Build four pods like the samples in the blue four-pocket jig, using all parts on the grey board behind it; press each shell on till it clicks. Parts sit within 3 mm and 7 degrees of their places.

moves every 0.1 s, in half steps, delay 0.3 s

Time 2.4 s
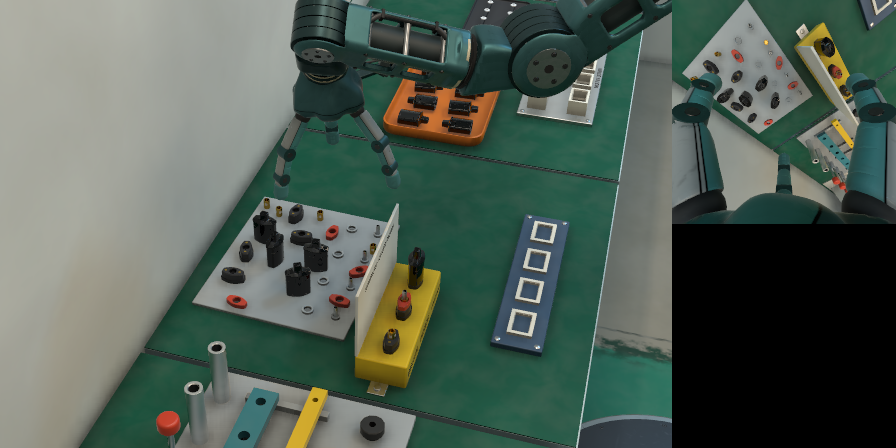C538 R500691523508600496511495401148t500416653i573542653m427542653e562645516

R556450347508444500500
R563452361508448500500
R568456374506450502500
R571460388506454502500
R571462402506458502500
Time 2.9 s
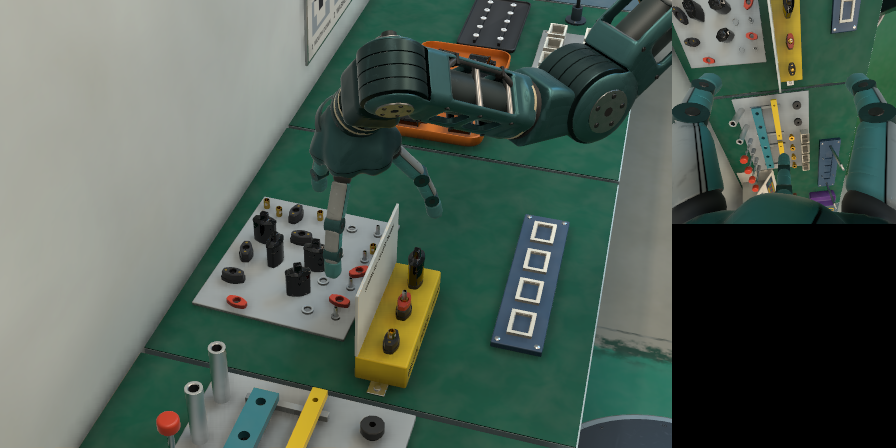C538 R510677478507599509563503422148t500416653i573542653m427542653e570644490

R570464414506464502500
R565472431504468500500
R555476443504474500500
R546480456504478502500
R536484466502484502500
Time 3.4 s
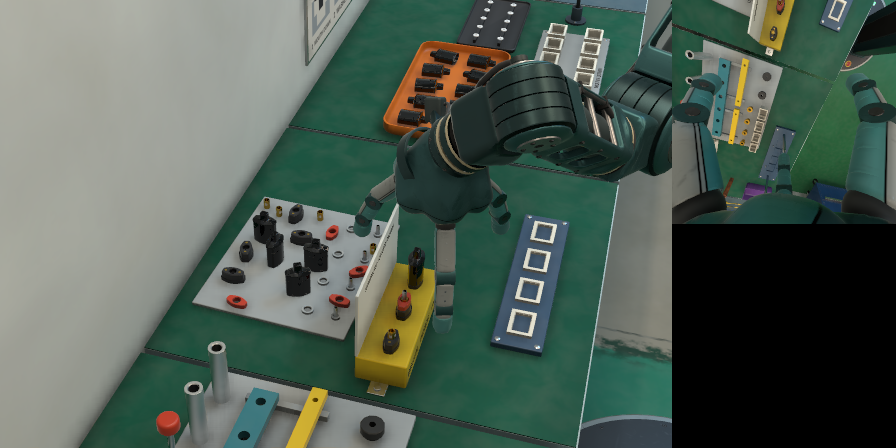C538 R530666447499598518590509457148t500416653i573542653m427542653e585643472

R527490477500488500500
R515494487
R506498496500498500500
hold
hold
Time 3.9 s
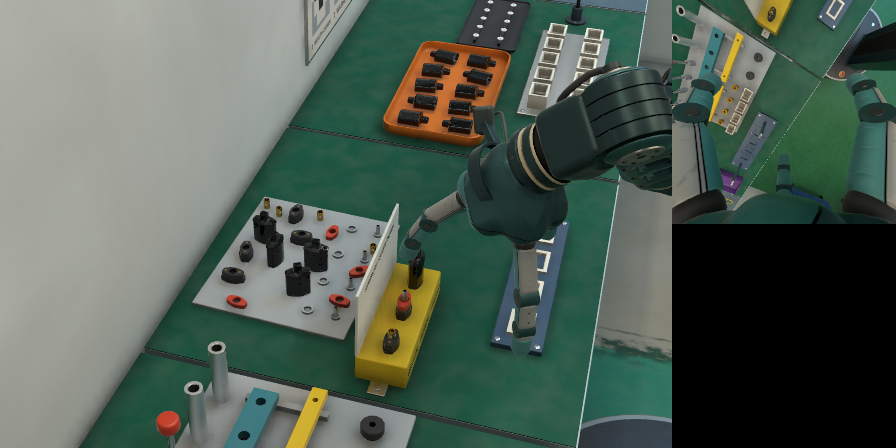C538 R540662438495598520596511473148t500416653i573542653m427542653e590642468

B500500501
B498500508
B493500522
B488500538
R506498496 B484499552
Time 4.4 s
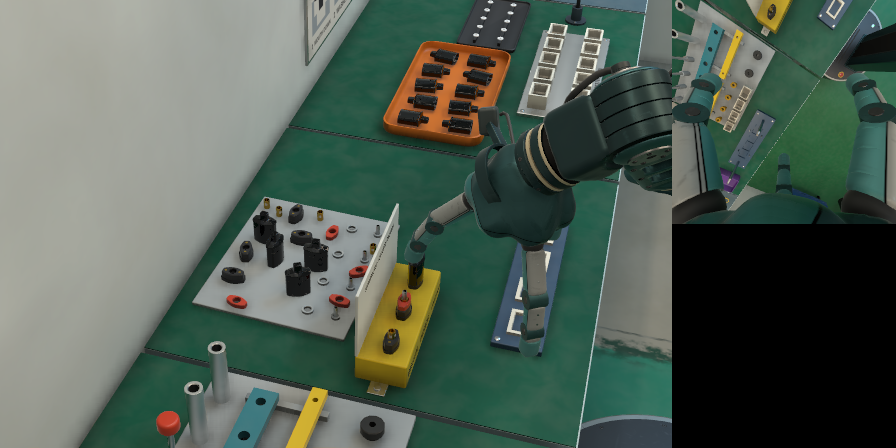C538 R540661437495598520596511474148t500416653i573542653m427542653e591642467

B482499563
R506498498 B479499569
R502498500500498500500 B478499571
B478499572
R500500502500500500500 B480499568
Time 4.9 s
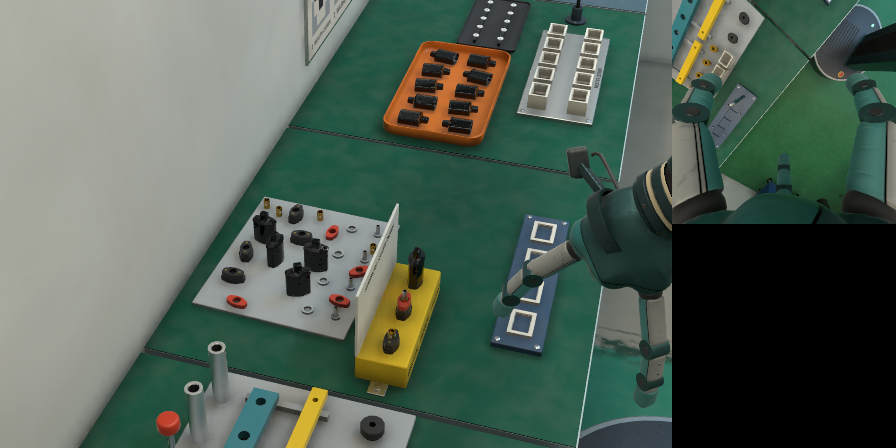C538 R564661418491598519599511491148t500416653i573542653m427542653e606642458

R499500502 B482499559
B486499547
B490499533
R495500502 B495500517
R492500503 B503500504
